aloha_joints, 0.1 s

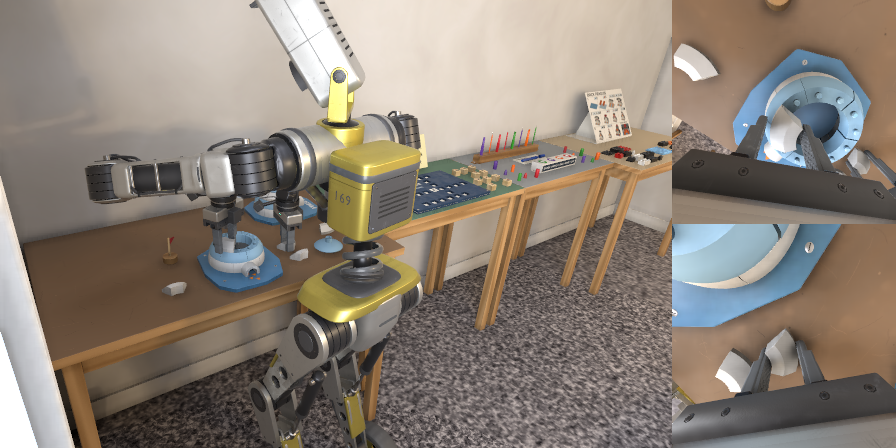R joints 72 31 -106 114 -115 75 14, 325 -84 13, 0 0 -100, 96 -26 0, 34. L joints 77 41 -99 123 72 -81 105, 330 122 79, 0 0 -100, 35 -94 0, 46. Torso joints 401. Base. Camera -666 698 701, 64 -63 -44, -69 -73 5
[1.344, 0.714, -1.721, 2.146, 1.258, -1.418, 1.828, 0.42, 1.257, 0.538, -1.847, 1.987, -2.010, 1.302, 0.244, 0.31, 0.401, 0.000, 0.000, 0.000]

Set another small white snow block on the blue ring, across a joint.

[1.354, 0.717, -1.713, 2.153, 1.272, -1.427, 1.829, 0.42, 1.263, 0.540, -1.843, 1.994, -2.003, 1.308, 0.246, 0.27, 0.401, 0.000, 0.000, 0.000]
